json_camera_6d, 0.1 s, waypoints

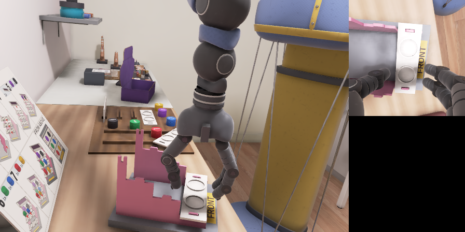R 49 144 594, -9 93 36, 99 12 -7, 66, tips 0 -45 178, 15 44 179, -15 44 179. Base. Camera 1198, 10 -94 -34
{"arm": {"position": [0.049, 0.144, 0.594], "rotation": [0.107, -0.349, 0.931, 0.990, 0.120, -0.069], "gripper": 0.066, "thumb": [0.000, -0.045, 0.178], "index": [0.015, 0.044, 0.179], "middle": [-0.015, 0.044, 0.179]}, "base": [0.000, 0.000, 0.000]}

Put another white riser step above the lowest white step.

{"arm": {"position": [0.050, 0.144, 0.595], "rotation": [0.107, -0.349, 0.931, 0.990, 0.119, -0.069], "gripper": 0.152, "thumb": [0.000, -0.091, 0.177], "index": [0.015, 0.090, 0.179], "middle": [-0.015, 0.091, 0.178]}, "base": [0.000, 0.000, 0.000]}
